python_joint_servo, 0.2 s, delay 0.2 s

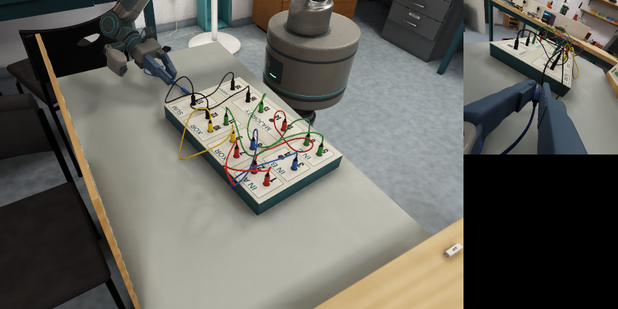R joints 6 64 73 51 95 28, 586 134 822, -44 82 -36, 86 50 10, 10. Torso joints 94. Base. Camera 759 1055 1402, -28 -66 -70, -93 36 3
arm.servo_j([0.107, 1.119, 1.277, 0.889, 1.662, 0.491])
arm.gripper.move(0.010)
torso.move(0.094)
base.move(0.000, 0.000, 0.000)

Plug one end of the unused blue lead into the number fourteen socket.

arm.servo_j([0.106, 1.038, 1.321, 0.880, 1.660, 0.533])
arm.gripper.move(0.000)
